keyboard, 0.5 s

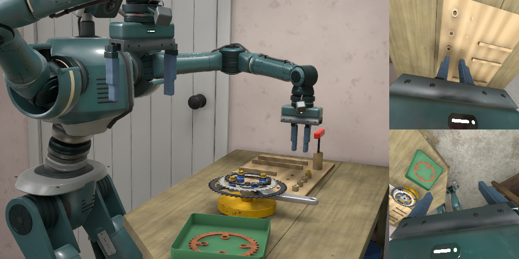R -91 133 996, 0 100 1, -74 0 -67, 110. L 313 373 1602, 0 100 0, -90 0 45, 23. Base. Camera 1339, 0 20 98, 100 -1 0

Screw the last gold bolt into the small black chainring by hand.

L> d33 f48 w33 q26
